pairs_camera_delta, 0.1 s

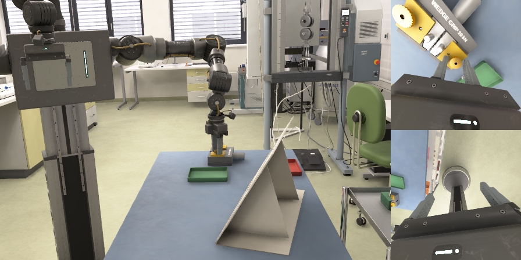R -448 -141 1220, 4 97 25, -90 14 -40, 110. L 91 84 1650, 4 97 25, 39 22 -89, 36. Base. Camera 562, -4 -97 -25

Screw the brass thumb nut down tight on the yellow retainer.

R: position x=+0 y=+0 z=+0 | L: position x=+0 y=+0 z=+0 rotation rx=-1.3 ry=-28.0 rz=-7.3 | base forward=+0 left=+0 turn_left=+0.0
